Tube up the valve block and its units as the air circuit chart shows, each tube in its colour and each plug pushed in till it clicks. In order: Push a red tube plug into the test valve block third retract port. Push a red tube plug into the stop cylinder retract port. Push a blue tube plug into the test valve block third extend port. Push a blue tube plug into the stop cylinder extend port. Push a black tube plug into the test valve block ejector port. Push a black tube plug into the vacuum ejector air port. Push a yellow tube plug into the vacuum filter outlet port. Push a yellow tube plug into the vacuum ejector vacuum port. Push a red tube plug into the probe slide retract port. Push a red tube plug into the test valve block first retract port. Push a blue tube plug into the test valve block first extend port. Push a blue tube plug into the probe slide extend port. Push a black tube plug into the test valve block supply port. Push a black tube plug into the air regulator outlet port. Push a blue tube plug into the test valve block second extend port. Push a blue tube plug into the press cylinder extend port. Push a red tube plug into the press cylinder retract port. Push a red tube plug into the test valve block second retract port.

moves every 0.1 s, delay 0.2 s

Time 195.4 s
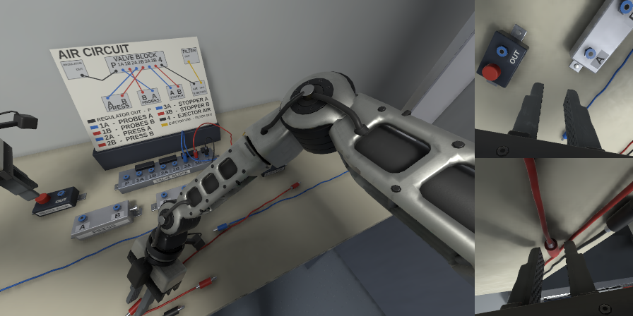C545 R448616259454571447576500435024e528531300 L386584306499600500567500426024e370531236 E500545

R506487507e515496506 L502499500
R512474514 L505499501501500499500
R521465522500497500500 L510498502
R529460526500492500500 L514497502501500499500
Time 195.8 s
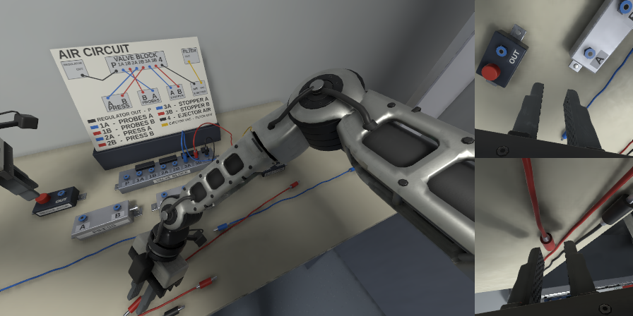C545 R451610262454571447576500435024e533528302 L387583307500600501567500426024e370531236 E500545

R538463529501485499500 L521496503501500499500
R546469530502478499500 L526496503501500498500
R550471531502474499500 L528495504502500498500
R551473532501472499500 L529494504502499498500
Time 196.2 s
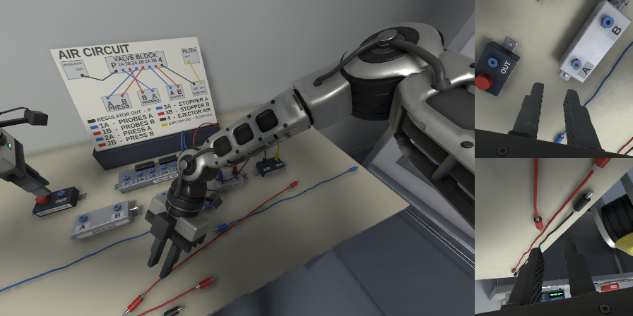C545 R468594274467573440588501452024e548518304 L396582308502600502567500426024e370530239 E500545

R551475531502471499500 L528494504501499498500
R549478530502469499500 L527495504502500498500
R544484528502468499500 L524495504502500498500
R539490525503468500500 L521495503502500498500
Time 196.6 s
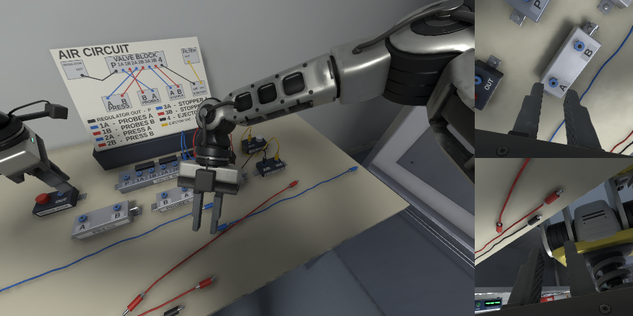C545 R490583288495575434600501494024e555514303 L408579309504600505568501426024e370529244 E500545

R534494522503467500500e492493498 L518496503502500497500
R530498521503467500500e488491497 L516496502502499497500
R527501519502467501500e490493497 L514496502502499498500e500494505
R525502518502467501500 L513496502502500498500
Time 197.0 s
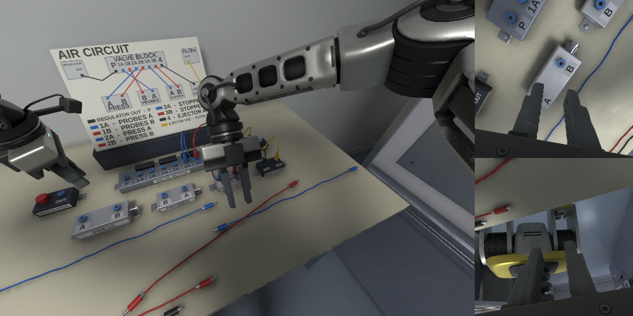C545 R506580298526578443591500541024e553511302 L417577310508599508568500427024e371527247 E500545

R525502519502467501500 L513495502502500498500
R523502519502468502500 L513496502502500498500
R522502519502468503500 L513496502502500498500
R522502519502468503500 L513496502502499498500
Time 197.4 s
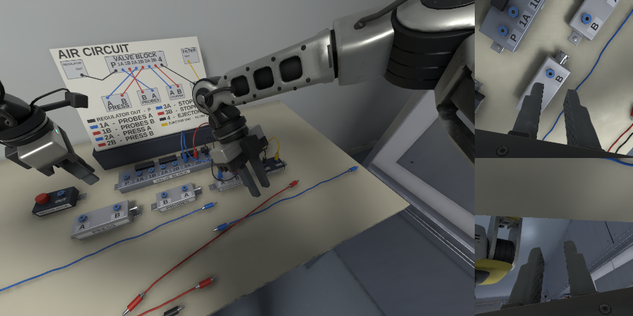C545 R515581305545580461565501576024e552509302 L422575311510599510568501427024e372525248 E500545

R522502520502468502500 L513496502502499498500
R521503520501468502500 L513496502502500498500
R521503519500469503500e519490496 L513496502502500498500
R521505519500469503500e525494496 L514497502502500498500
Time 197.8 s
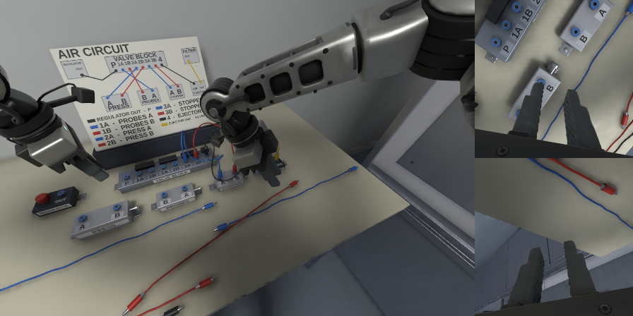C545 R526582315555583492514500599024e559505300 L428573312513598514569501428024e372524251 E500545

R522514521500468503500e529504498 L515498503502500498500
R523525522499469503500 L516499503501499498500
R523535521499473502500 L516500503501499498500
R520540518500478502500 L514502502501500498500
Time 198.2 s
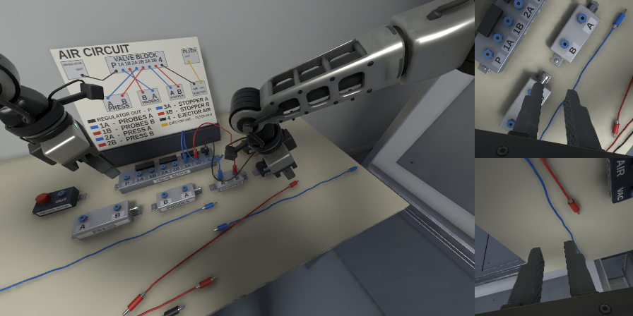C545 R536588324549586517467500594024e571506299 L435573313516597517569501428024e373523255 E500545

R515533513500485501500 L510502501
R510523508500491501500e513515500 L507501501501500499500
R505512504500495501500e508511500
L501500500
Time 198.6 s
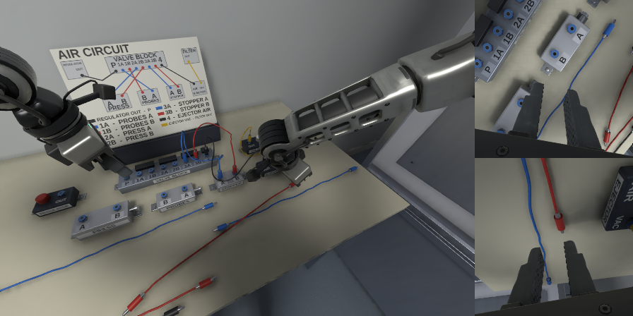C545 R544602330541587528444500583024e578514299 L440573313518597518570500428024e375522257 E500545

hold
hold
R503504505503501495500
R506510510506501491500e486514507
R507514512508502488500e486523508
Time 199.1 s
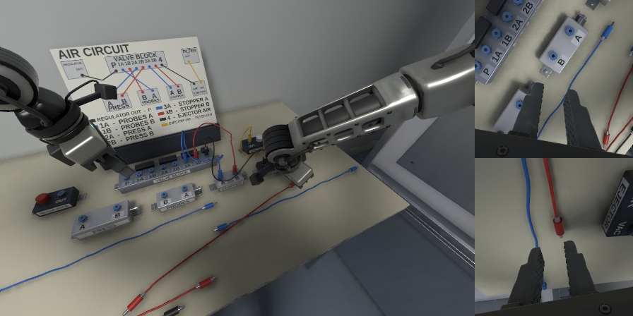C545 R544604330542586529443500582024e577515300 L440573314519597518570500428024e374522257 E500545

R507516511509502488500e484530508
R505518507507501491500e490530505
R502519503504500495500
R501516501502500497500
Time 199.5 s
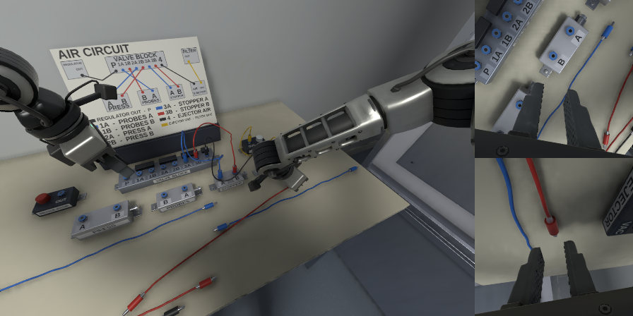C545 R547611335556574537445500584024e572528303 L440574314519597518570500428024e374522257 E500545

R500511500
R500506500
hold
R500501500
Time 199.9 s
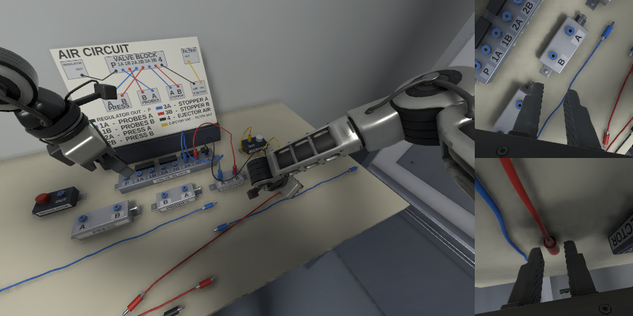C545 R548616335559571539445500584024e570531304 L440573313519597518570500428024e375522257 E500545

R500500500500500500476
R500500500
hold
hold
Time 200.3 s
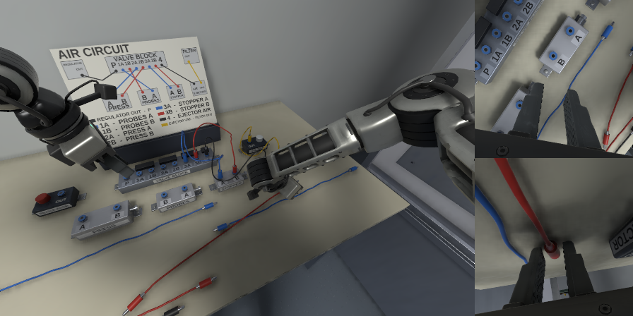C545 R548617335559571539445500584012e569532304 L440573314519597518570500428024e374522257 E500545

hold
hold
R502484499499500501500 L497505498498502502500
R506469496498499502500 L494509497496504505500
R521465489 L493512495494505507500
